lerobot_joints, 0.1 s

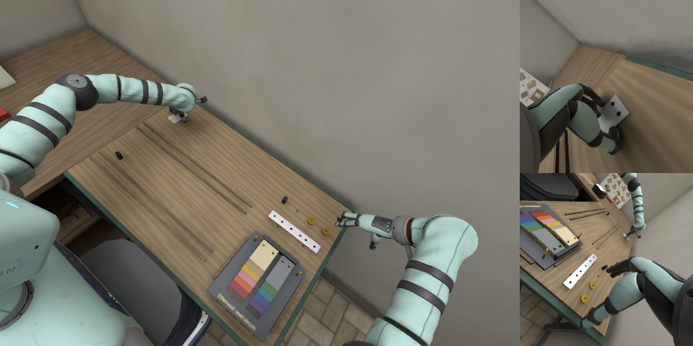R joints 74 68 -46 55 159 -121 -41, 554 -383 1025, 0 0 -100, 0 100 0, 81, tips 13 -10 103, 18 89 104, 3 90 105. L joints 89 51 -100 63 101 -98 151, 615 381 856, 0 0 -100, -9 -100 0, 27, tips 13 -12 91, 13 -67 92, 5 -37 62. Torso joints 227. Base. Camera 220 -240 1599, 47 24 -85, 61 -79 11
{"right_j1.pos": 74.5, "right_j2.pos": 68.3, "right_j3.pos": -46.2, "right_j4.pos": 55.1, "right_j5.pos": 159.5, "right_j6.pos": -120.9, "right_j7.pos": -40.7, "right_grip.pos": 100, "right_thumb_x.pos": 12.7, "right_thumb_y.pos": -10.5, "right_thumb_z.pos": 103.3, "right_index_x.pos": 17.8, "right_index_y.pos": 89.1, "right_index_z.pos": 104.2, "right_middle_x.pos": 3.4, "right_middle_y.pos": 89.7, "right_middle_z.pos": 105.3, "left_j1.pos": 88.7, "left_j2.pos": 51.4, "left_j3.pos": -99.9, "left_j4.pos": 63.0, "left_j5.pos": 100.9, "left_j6.pos": -97.7, "left_j7.pos": 151.2, "left_grip.pos": 34, "left_thumb_x.pos": 12.7, "left_thumb_y.pos": -12.2, "left_thumb_z.pos": 91.0, "left_index_x.pos": 13.0, "left_index_y.pos": -67.3, "left_index_z.pos": 91.5, "left_middle_x.pos": 5.0, "left_middle_y.pos": -36.5, "left_middle_z.pos": 62.2, "t1.pos": 226.8, "forward.pos": 0.0, "left.pos": 0.0, "turn_left.pos": 0.0}

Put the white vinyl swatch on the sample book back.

{"right_j1.pos": 74.6, "right_j2.pos": 68.2, "right_j3.pos": -46.2, "right_j4.pos": 55.0, "right_j5.pos": 159.5, "right_j6.pos": -121.0, "right_j7.pos": -40.7, "right_grip.pos": 100, "right_thumb_x.pos": 12.6, "right_thumb_y.pos": -10.3, "right_thumb_z.pos": 103.3, "right_index_x.pos": 17.8, "right_index_y.pos": 89.0, "right_index_z.pos": 104.3, "right_middle_x.pos": 3.4, "right_middle_y.pos": 89.6, "right_middle_z.pos": 105.3, "left_j1.pos": 88.5, "left_j2.pos": 51.2, "left_j3.pos": -99.8, "left_j4.pos": 62.8, "left_j5.pos": 100.8, "left_j6.pos": -97.5, "left_j7.pos": 151.1, "left_grip.pos": 28, "left_thumb_x.pos": 13.8, "left_thumb_y.pos": -14.9, "left_thumb_z.pos": 90.9, "left_index_x.pos": 12.3, "left_index_y.pos": -66.3, "left_index_z.pos": 91.2, "left_middle_x.pos": 5.0, "left_middle_y.pos": -36.7, "left_middle_z.pos": 61.6, "t1.pos": 226.7, "forward.pos": -0.1, "left.pos": 0.0, "turn_left.pos": 0.0}
